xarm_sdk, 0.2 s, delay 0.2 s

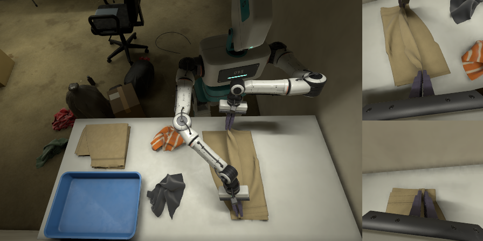R 755 -137 851, 58 16 -80, -21 -92 -34, 9. L 343 -81 949, 30 -9 -95, -30 -95 0, 5. Base. Camera 752 -367 1869, -48 4 -88, 18 98 -5
right.set_servo_cartesian([754.6, -137.3, 851.3, -156.8, -29.7, -25.1])
right.set_gripper_position(59)
left.set_servo_cartesian([342.8, -80.9, 949.3, -179.9, -18.0, -17.4])
left.set_gripper_position(31)
base.move(0.0, 0.0, 0.0)

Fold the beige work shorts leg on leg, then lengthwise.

right.set_servo_cartesian([759.6, -108.2, 851.7, -156.7, -30.0, -23.2])
right.set_gripper_position(47)
left.set_servo_cartesian([345.3, -67.9, 949.2, -180.0, -18.1, -15.4])
left.set_gripper_position(45)
base.move(0.0, 0.0, -1.0)
